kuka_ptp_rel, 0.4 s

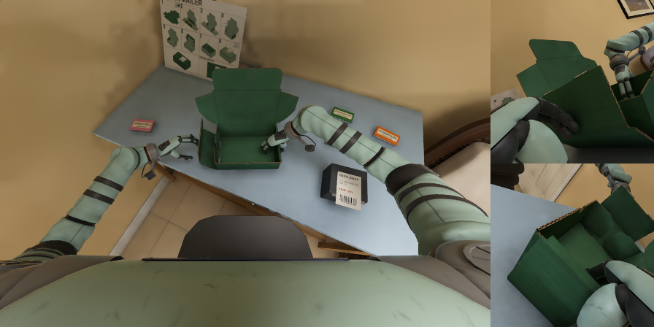R joints 43 40 -46 91 101 -76 -29, 449 -111 766, -1 -4 -100, -1 100 -4, 46, tips 13 10 104, 17 68 105, 3 69 105. L joints 6 42 -14 99 126 -51 -44, 427 194 808, 10 -67 -74, -65 52 -56, 46, tips 13 -10 104, 17 -68 105, 4 -69 106. Torso joints 237. Base. Head 0 57. Camera 126 1 1339, 42 0 -91, 0 -100 0

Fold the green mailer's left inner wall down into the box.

R: GRIP(45.7)
L: PTP_REL {A1 7.75, A2 -1.22, A3 -2.19, A4 -3.85, A5 4.35, A6 -11.81, A7 -6.54}
